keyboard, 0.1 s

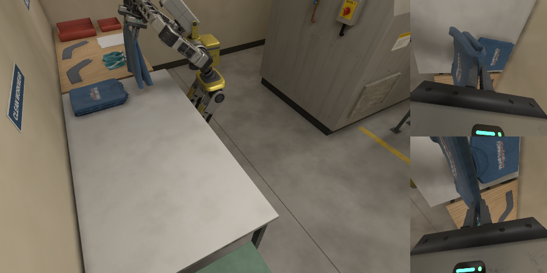R -511 570 1547, -32 93 -16, -83 -36 -42, 8. L -423 570 1372, -32 93 -17, -83 -36 -42, 7. Base. Camera 973, -1 71 70, 100 1 0

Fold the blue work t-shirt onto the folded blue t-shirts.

R> x1 L> x2 B 5 0 0.0
